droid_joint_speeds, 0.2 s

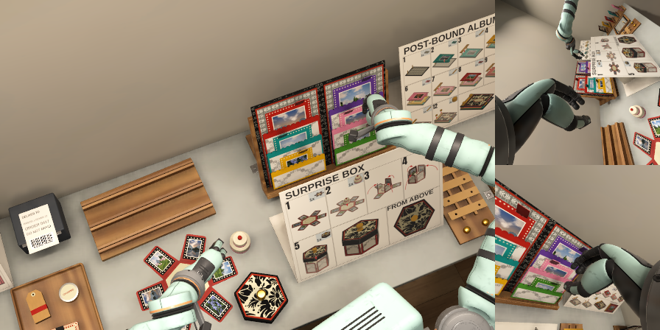R joints 110 77 -92 98 91 -80 98, 615 -307 285, 11 -1 -99, 92 -39 10, 25, tips 12 21 104, 20 58 105, 5 58 105. L joints 60 89 -16 137 109 -65 24, 416 168 350, 43 -9 -90, -43 86 -29, 21, tips 12 -22 104, 20 -56 106, 5 -56 105. Torso joints 211. Base. Camera 11 247 1676, 39 -16 -91, -38 -93 0

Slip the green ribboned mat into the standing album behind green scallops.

[0.15, 0.01, 0.04, 0.09, 0.17, -0.22, 0.10, 0.69, 0.000, 0.000, 0.000, 0.000, 0.000, 0.000, 0.000, 0.000, 0.000, 0.00, 0.00, 0.00, 0.00, 0.00, 0.00, 0.00, 0.73, 0.000, 0.000, 0.000, 0.000, 0.000, 0.000, 0.000, 0.000, 0.000, 0.000, 0.000, 0.000, 0.00]
